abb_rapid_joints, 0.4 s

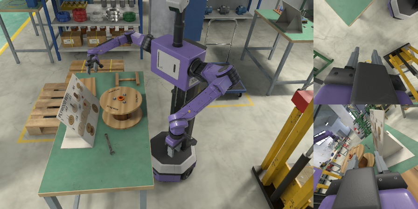R joints 121 110 48 98 5 -73 -48, 450 -429 1083, 57 81 -15, 66 -56 -50, 50. L joints 144 49 17 85 -29 -83 -57, 529 440 1077, 0 0 -100, -100 -2 0, 40. Torso joints 828. Base. Camera 1093 858 1981, -54 -53 -66, -72 69 3
T_ROB_R: MoveAbsJ [120.7,110.2,47.8,97.6,4.7,-72.5,-48.0], vmax, fine, tool0;
T_ROB_R: g_MoveTo 50.3;
T_ROB_L: MoveAbsJ [143.6,48.8,16.7,85.1,-29.4,-82.8,-57.2], vmax, fine, tool0;
T_ROB_L: g_MoveTo 40.0;
Set_torso [828.1];
Set_base [0.0,0.0,0.0];

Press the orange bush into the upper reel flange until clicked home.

Stop;
